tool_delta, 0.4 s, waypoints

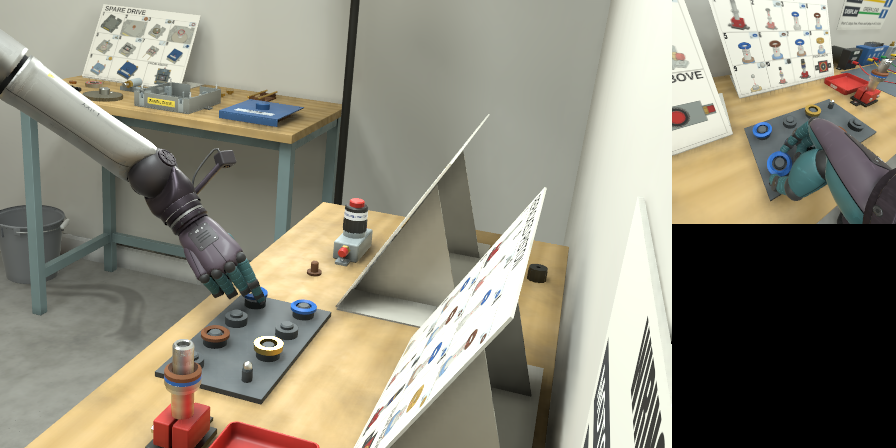R -87 503 1070, 51 83 23, 43 -1 -90, 21, tips 15 19 124, 15 68 126, 6 43 69, -10 40 61, -21 40 55. Base. Camera 536, 3 34 94, 100 -8 0

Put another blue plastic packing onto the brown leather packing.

R522534427493500510485t501512498i501489497m500500495r500501496l500501497 B500500500
